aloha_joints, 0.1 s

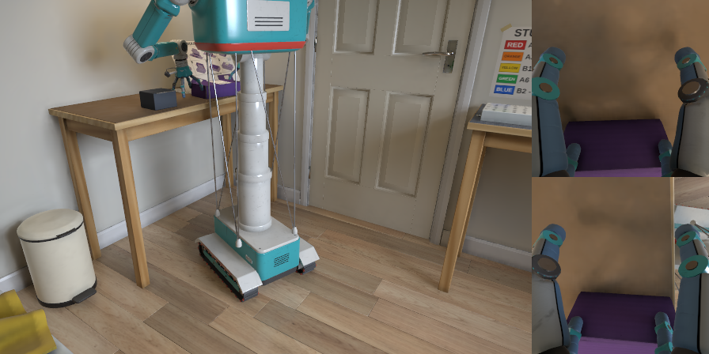R joints 42 43 -56 90 -118 74 86, 466 -227 848, 8 15 -99, -79 62 3, 126, tips 0 -73 123, 73 0 123, 0 70 125, -74 0 121. L joints 39 28 -54 93 -131 83 111, 427 118 841, 6 -15 -99, 61 79 -8, 126, tips 0 73 123, 73 0 123, 0 -76 117, -75 0 122. Torso joints 548. Base. Camera -1329 834 1133, 76 -52 -38, -56 -83 0
[0.685, 0.491, -0.938, 1.616, -2.283, 1.446, 1.932, 1.00, 0.000, 0.073, 0.123, 0.073, 0.000, 0.123, 0.000, -0.076, 0.117, -0.075, 0.000, 0.122, 0.731, 0.758, -0.970, 1.567, -2.065, 1.286, 1.493, 1.00, 0.000, -0.073, 0.123, 0.073, 0.000, 0.123, 0.000, 0.070, 0.125, -0.074, 0.000, 0.121, 0.548, 0.000, 0.000, 0.000]

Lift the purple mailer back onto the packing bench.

[0.695, 0.463, -0.940, 1.622, -2.284, 1.453, 1.966, 1.00, 0.000, 0.073, 0.123, 0.072, 0.000, 0.122, 0.000, -0.084, 0.115, -0.092, 0.000, 0.112, 0.758, 0.717, -0.983, 1.542, -2.052, 1.289, 1.478, 1.00, 0.000, -0.073, 0.123, 0.073, 0.000, 0.123, 0.000, 0.098, 0.108, -0.082, 0.000, 0.119, 0.548, 0.000, 0.000, 0.000]
